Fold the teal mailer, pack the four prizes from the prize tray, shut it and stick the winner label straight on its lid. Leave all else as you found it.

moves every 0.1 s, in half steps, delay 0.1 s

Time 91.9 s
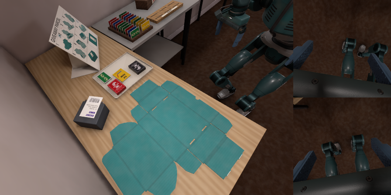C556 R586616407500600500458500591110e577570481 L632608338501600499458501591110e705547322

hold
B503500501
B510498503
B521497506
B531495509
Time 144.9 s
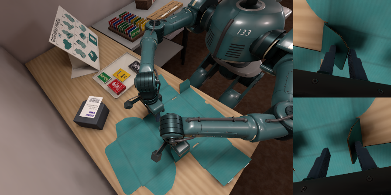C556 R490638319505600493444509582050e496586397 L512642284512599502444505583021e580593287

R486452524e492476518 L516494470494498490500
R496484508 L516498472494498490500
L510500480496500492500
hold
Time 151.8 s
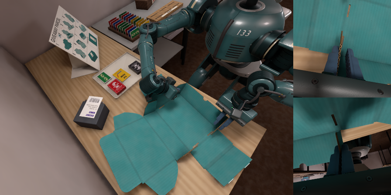C556 R522638351557573538444500583002e490595405 L555635301469593479444500583011e637593275

hold
hold
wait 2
R502500500502500498520
hold
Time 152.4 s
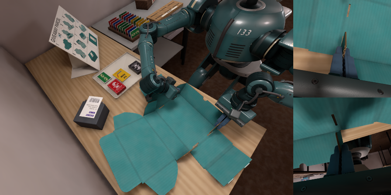C556 R522638351556574538444500583003e490594405 L555636301469593479445501583002e636592275

hold
hold
hold
hold
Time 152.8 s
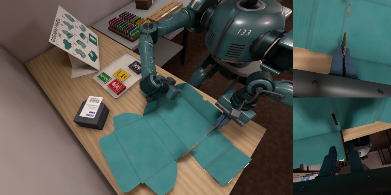C556 R522638351557573538444500583022e490595405 L555636301468592478445500583002e636592275

R486484492496500508509e502478502 L496504498506500492500
R466454478488500520500e508442496 L490508494514500478500
R452440470480500530506e508430504 L486510492520500470500
R450448470474500538500e506432510 L486510490522498468500
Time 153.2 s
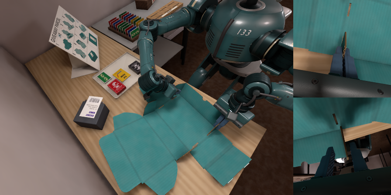C556 R517632347549581533444500583033e491585404 L553637300478596485445500583002e630592275

R442464466472500544500 L486512492520498468500
R430482456470500544500 L486514492520500468500
R418494448470500544500 L488514492520500468500
R416500446472500544500 L488516492520500470500
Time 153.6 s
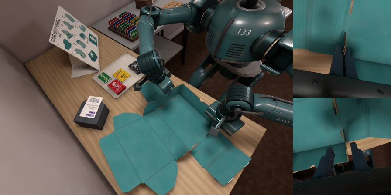C556 R505625340524596516444500583033e493577406 L551639298499600500444500583002e621592274

R436500458478500536500 L492512494514500476500
R470500482 L496506498506500490500
R494500496496500504500
hold
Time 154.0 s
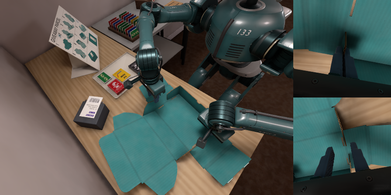C556 R492625332500600501444500583033e493574406 L549641297515598511444500583002e613593275

R500500500
R492514494504500492500
R478538484514500480500
R474550480518498474494
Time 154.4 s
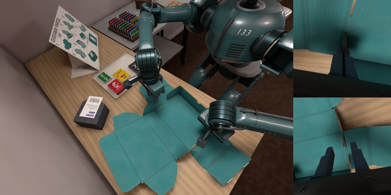C556 R490627331505600503444500583033e495578401 L549641297515598510444500583002e613593275

R480546484514498478500
R486538488512498484485
R496532494508500490500
R504526498
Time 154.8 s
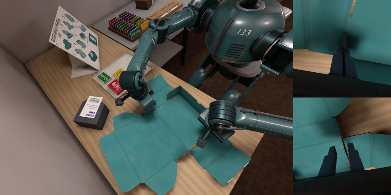C556 R486636327519597513443500582018e503586390 L549641297515598510444500583002e613593275

R502514500
hold
hold
R500500500500500500482
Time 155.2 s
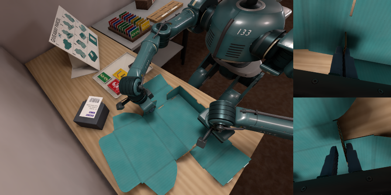C556 R487640327520597514443500582018e504588389 L549641297515598510444500583002e613593275

hold
hold
hold
hold
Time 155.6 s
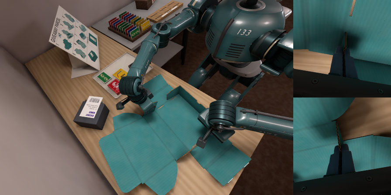C556 R487640327520597514443499582002e503588389 L549641297515598510444500583002e613593275

hold
R504500502492500510500
R508498504486500520500
R510498508484500524500
R512498508482500526500
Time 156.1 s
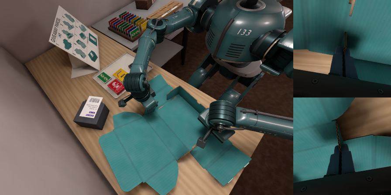C556 R488639328510599508443499582002e496583399 L549641297515598510444500583002e613593275

R514498510478500532500e472458558
R514500512478500534500e480460554
R516502512478500534500
R516504512478500534500
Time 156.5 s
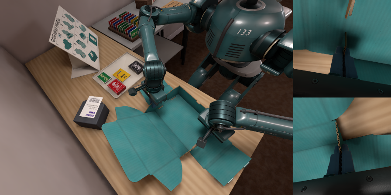C556 R491638330489599493443500582002e491577408 L549641297515598510444500583002e613593275

R516504512478498532500
R514506512478500532500
R514508512480500534500
R512508512482500532500
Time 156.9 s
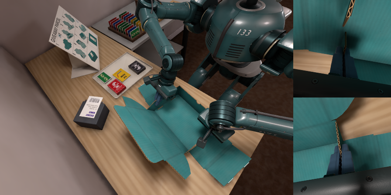C556 R495639333461588473443501582002e490569415 L549641297515598510444500583002e613593275

R510510510484502528500
R508510506486502522500
R506510506486500522500
R506512506488500520500
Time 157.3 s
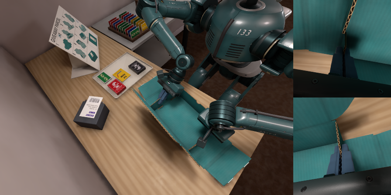C556 R498641335446576462443500582002e491568414 L549641297515598510444500583002e613593275

R506512506488502520500
R506512506488502520500
R506510506490502518500
R502508504494502512500
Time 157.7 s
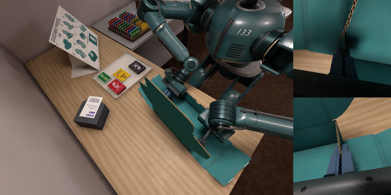C556 R500642336436561454443501582002e493570410 L549641297515598510444500583002e613593275

hold
hold
L500498500502500498518
hold
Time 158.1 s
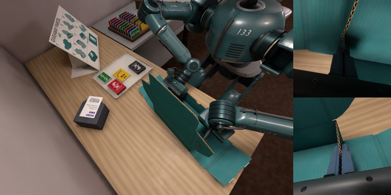C556 R500643336434558453443501582002e494570409 L549641297515598510444500583002e613593275

L500500500
hold
L498492498500500502503
L496454492494500512500
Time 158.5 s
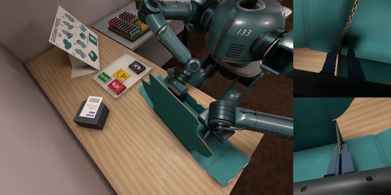C556 R500643336433558454443500582002e494570408 L549640297515598510444500583023e613592275

L496418480490498522496
L514436450498498524500e566482496
L536476422508498524492e590500498
L548504408514498522500
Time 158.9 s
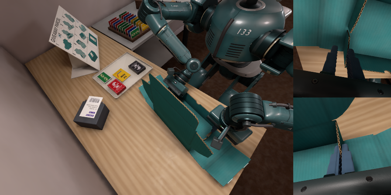C556 R500643336433558454443501582002e494570408 L551628289500600508444493582015e620589275

L552514408516500520496
L550518408516500520500
L550520410516500520500
L544528418516500518500
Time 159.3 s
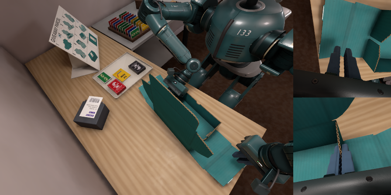C556 R500643336433558454443500582002e494570408 L564631267481596521447472580009e643594277

L536538428516500514491
L518550454512500508500
L500556482510500502500
L492558498508500496500
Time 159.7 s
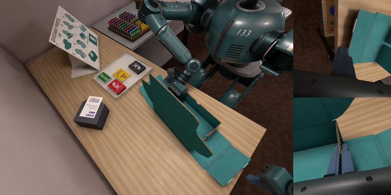C556 R500643336433558454443500582002e494570408 L569640256474592530449460576000e647597278

L488554502508500496500e480506494
L484532514e488498496
L478508528
L478490530
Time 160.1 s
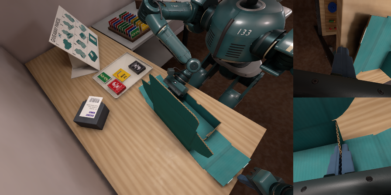C556 R500643336433558454443500582002e494570408 L565649258476591535449458574000e643598277

L484480524500500500510
L486470522500500500506
L484468524498500498507
L484466522
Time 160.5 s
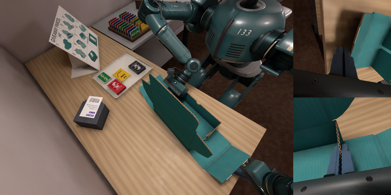C556 R500643336433558454443500582002e494570408 L562644263476591534448458575002e642598276

L484468522500500500506
L484470522500500500500
L482472526498502498506
L480470528496500500500
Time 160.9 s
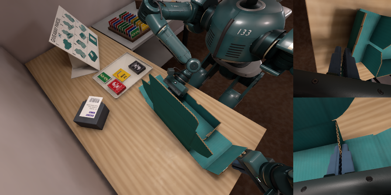C556 R500643336433558454443500582002e494570408 L559637268477591533448460575010e641596276

L478466530494500502509
L474464534488500508500
L472464538484500514510
L470468540480500516500
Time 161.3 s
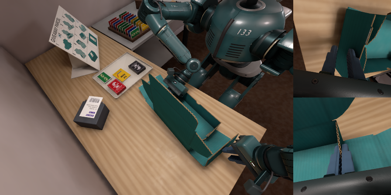C556 R500643337433558454443501582002e494570408 L554629275474593526449464578025e639594276

L466474546480498518510
L462486548480498518500
L464496548480498518509
L464506550480498518500
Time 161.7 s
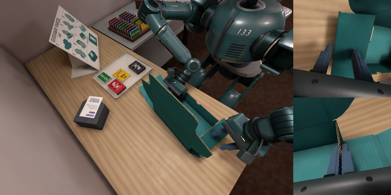C556 R500643336433558454443500582002e494570408 L546625285461592510453471583043e639593276

L464516548478498516512e482492498
L466522536472492506500e462488494
L470520522468488500500
L482512510480492498500
